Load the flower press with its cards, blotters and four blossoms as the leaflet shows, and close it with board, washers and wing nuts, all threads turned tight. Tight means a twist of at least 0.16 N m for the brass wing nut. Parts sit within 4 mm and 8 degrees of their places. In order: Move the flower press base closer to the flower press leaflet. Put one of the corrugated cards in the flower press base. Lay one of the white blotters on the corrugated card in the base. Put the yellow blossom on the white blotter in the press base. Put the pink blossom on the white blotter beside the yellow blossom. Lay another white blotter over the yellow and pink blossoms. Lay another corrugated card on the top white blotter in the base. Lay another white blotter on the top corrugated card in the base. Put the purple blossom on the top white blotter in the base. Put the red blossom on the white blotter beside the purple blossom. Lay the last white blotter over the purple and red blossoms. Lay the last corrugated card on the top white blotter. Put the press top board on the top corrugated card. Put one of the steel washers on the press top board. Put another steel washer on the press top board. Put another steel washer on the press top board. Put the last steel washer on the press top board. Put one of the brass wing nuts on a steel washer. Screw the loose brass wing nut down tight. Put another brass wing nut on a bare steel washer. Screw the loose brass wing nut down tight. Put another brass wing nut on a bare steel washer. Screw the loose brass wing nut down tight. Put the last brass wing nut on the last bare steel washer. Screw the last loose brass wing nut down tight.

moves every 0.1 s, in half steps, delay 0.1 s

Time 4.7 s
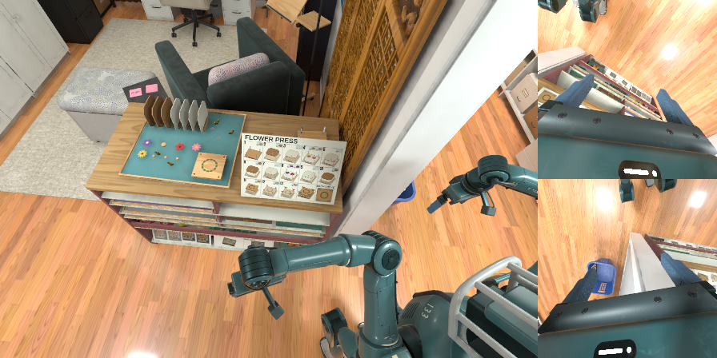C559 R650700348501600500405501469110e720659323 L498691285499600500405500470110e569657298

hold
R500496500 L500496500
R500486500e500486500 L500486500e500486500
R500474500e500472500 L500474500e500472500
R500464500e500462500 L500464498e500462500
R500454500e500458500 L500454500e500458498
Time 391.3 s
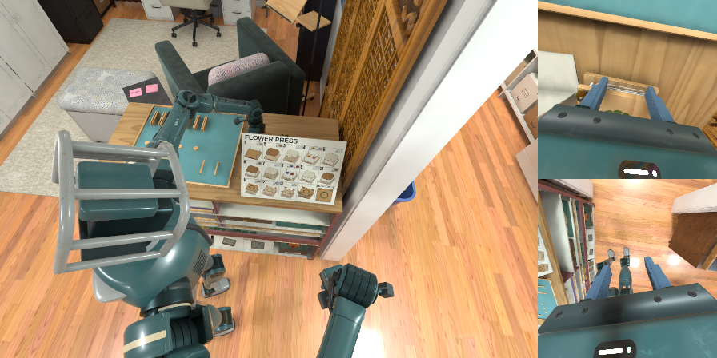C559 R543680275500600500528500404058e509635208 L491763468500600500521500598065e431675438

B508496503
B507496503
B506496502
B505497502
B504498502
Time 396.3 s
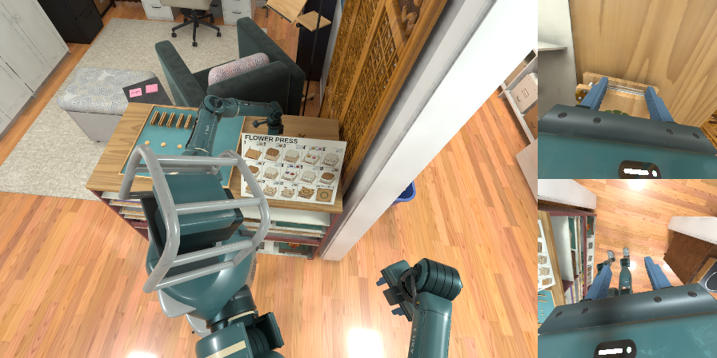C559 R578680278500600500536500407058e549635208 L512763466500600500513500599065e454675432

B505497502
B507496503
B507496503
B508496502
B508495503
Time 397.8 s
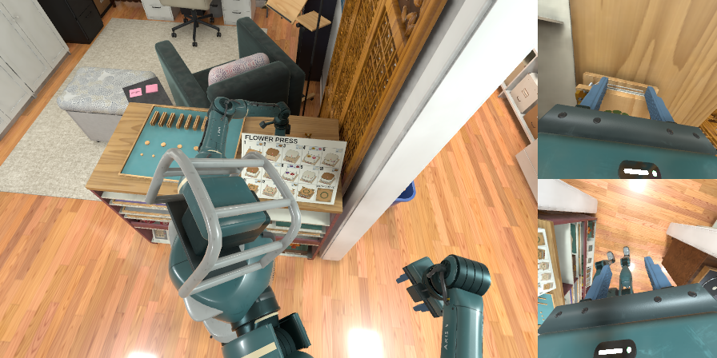C559 R592680279500600500538500408058e565635209 L520763465500600500511500599065e463675430

B501500500
B501499500
B502499501
B504498502
B505497502
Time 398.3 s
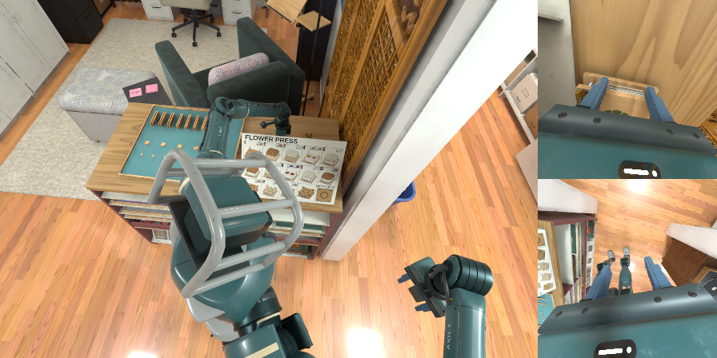C559 R593680279500600500538500408058e566635209 L520763465500600500510500599065e464675429

B506496502
B507496502
B508496503
B508496503
B509495503
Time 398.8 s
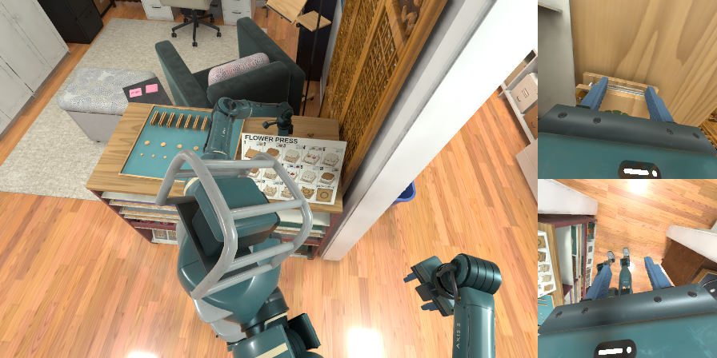C559 R597680280500600500539500408058e571635210 L523763465500600500510500600065e467675429

B509495503
B508495503
B508495503
B508496503
B507496503
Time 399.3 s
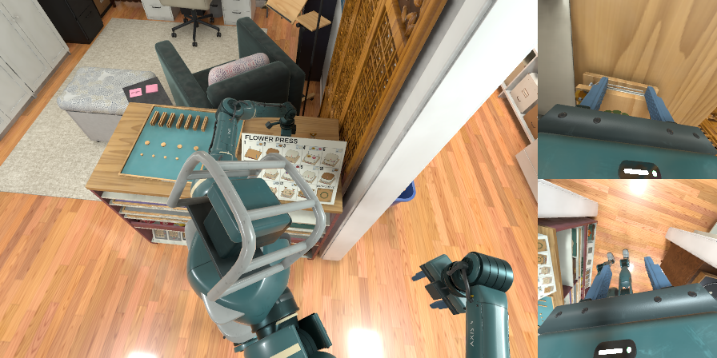C559 R602680281500600500540500409058e578635210 L526763465500600500508500600065e471675428

B506497502
B505497502
B504498501
hold
hold
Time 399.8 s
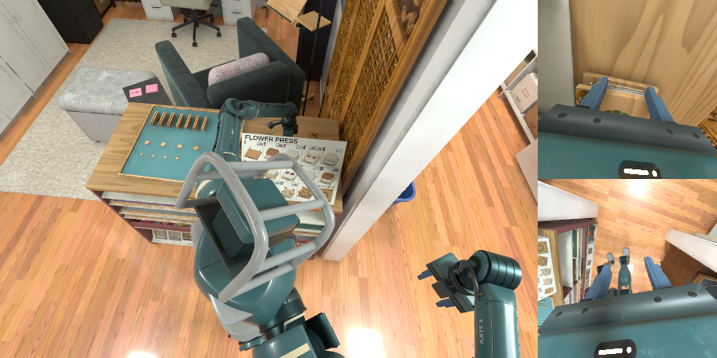C559 R606680281500600500541500409058e581635211 L529763465500600500508500600065e473675428

B501499501
B502499501
B503498501
B504497502
B506497502
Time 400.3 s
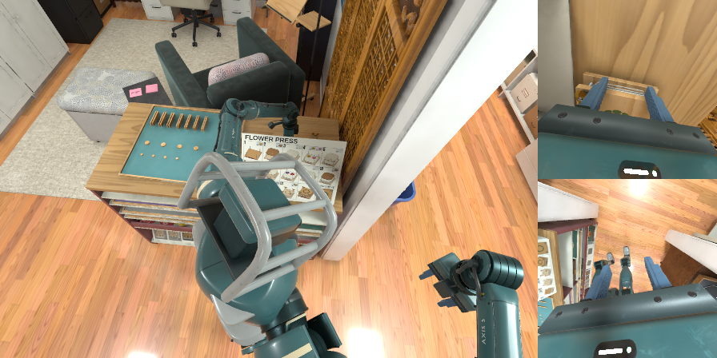C559 R607680282500600500541500409058e583635211 L529763465500600500507500600065e473675428

B507497502
B507496503
B508495503
B509495503
B509495503
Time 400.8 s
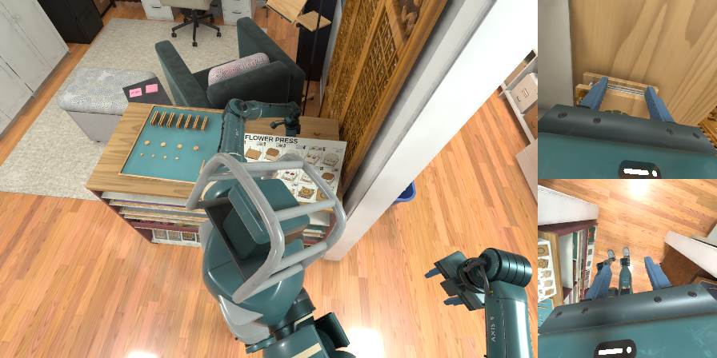C559 R612680283500600500542500409058e588635212 L532763465500600500506500600065e477675427

B509495503
B508495503
B507496503
B507496503
B507496502
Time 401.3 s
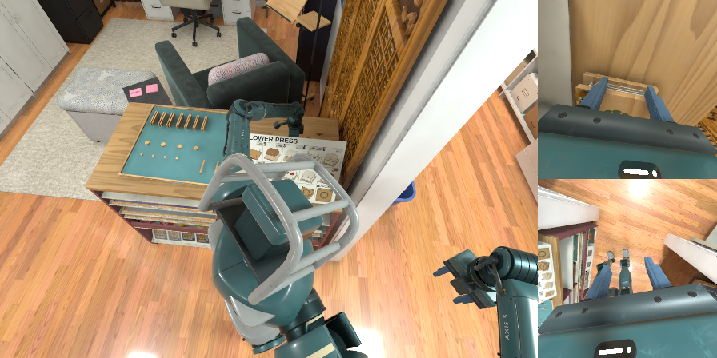C559 R617680284500600500543500410058e595635212 L535763466500600500505500600065e480675427

B505497502
B504498501
B503499501
hold
B501499501
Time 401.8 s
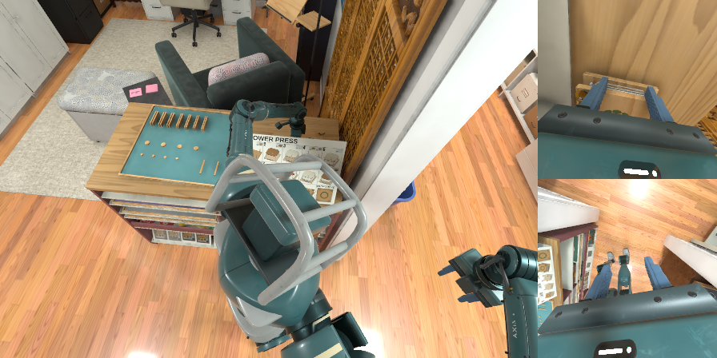C559 R620680284500600500544500410058e597635213 L537763466500600500505500600065e482675426

B503498501
B506496502
B509495503
B512494504
B513493505
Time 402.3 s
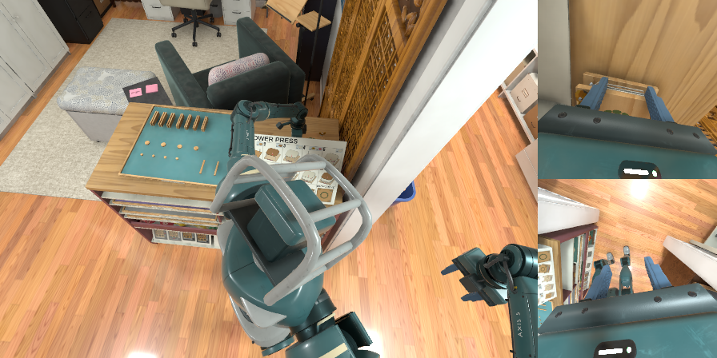C559 R624680285500600500545500410058e602635213 L539763466500600500504500600065e485675426

B513492505
B512493505
B511494504
B509495503
B506496502
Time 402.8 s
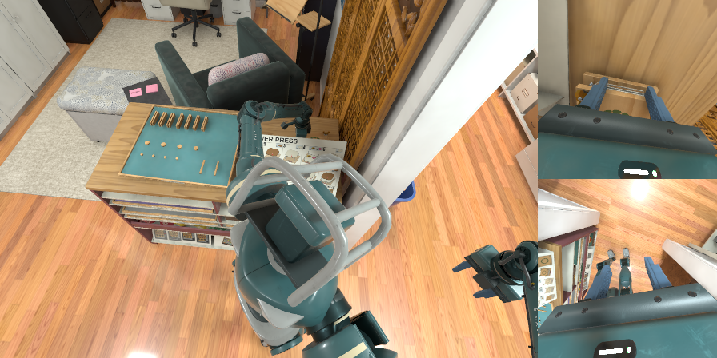C559 R632680287500600500546500411058e611635215 L544763466500600500502500600065e490675425

hold
hold
hold
hold
hold
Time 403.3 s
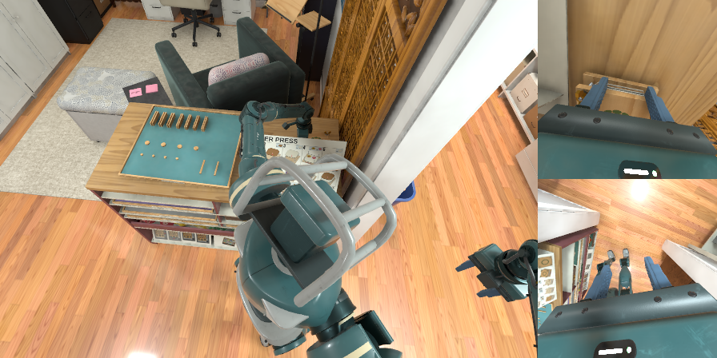C559 R633680287500600500546500411058e612635215 L545763466501600500502500600065e491675425

L488482500
L476462501500500500503
L473440499500500500503
L475422499500500500509
L469412500
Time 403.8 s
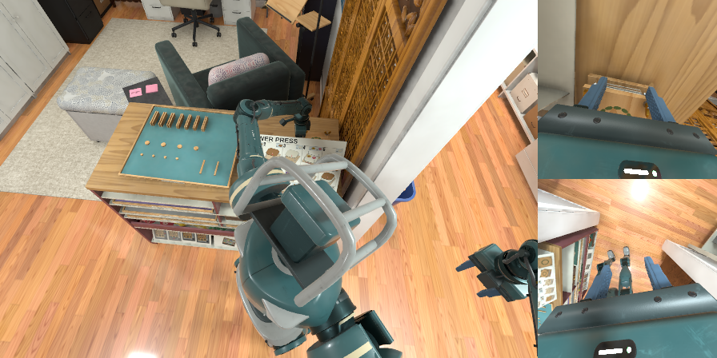C559 R633680287500600500546500411058e612635215 L540753466501600500502500600072e482671424

L460406502500500500514
L451406501
L449408501498500502514
L455420500
L465436500
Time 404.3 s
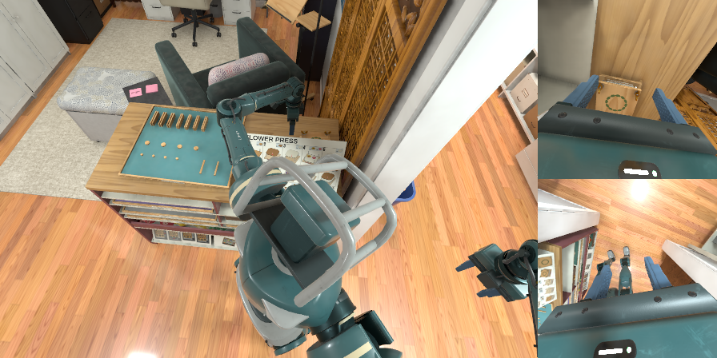C559 R633680287500600500546500411058e612635215 L529727466501600500502500600100e468669420

L480466500
L494490499500500500500
hold
hold
hold
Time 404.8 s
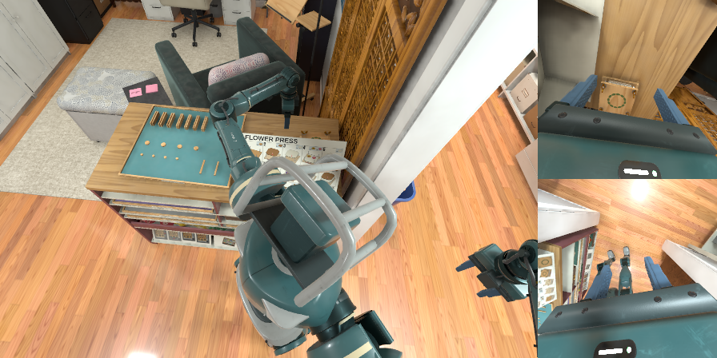C559 R633680287500600500546500411058e612635215 L525721466501600500502500600100e466669419

hold
hold
hold
hold
hold
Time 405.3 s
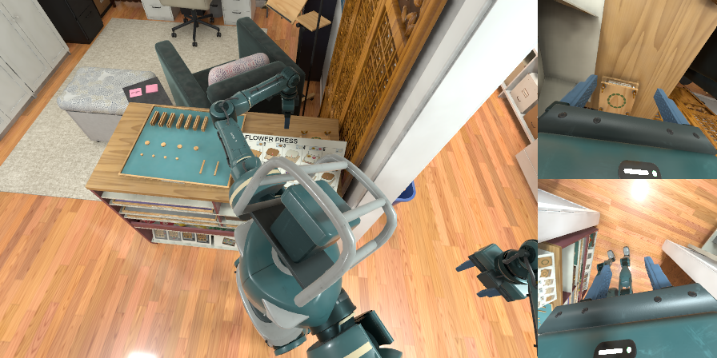C559 R633680287500600500546500411058e612635215 L525721466501600500502500600100e466669419

done
